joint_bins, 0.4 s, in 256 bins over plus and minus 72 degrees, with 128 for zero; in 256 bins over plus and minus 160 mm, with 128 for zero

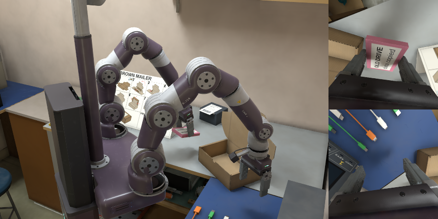R joints 19 16 20 105 0 38 -21, 406 -308 141, 1 0 -100, -3 100 0, 92. L joints -12 0 31 116 -12 23 32, 386 139 140, 19 5 -98, -15 99 2, 77. Torso joints 670. Camera -271 -989 874, 40 81 -44, 90 -44 -1

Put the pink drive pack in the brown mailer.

128 128 128 128 128 128 128 249 102 147 130 100 107 131 165 183 128
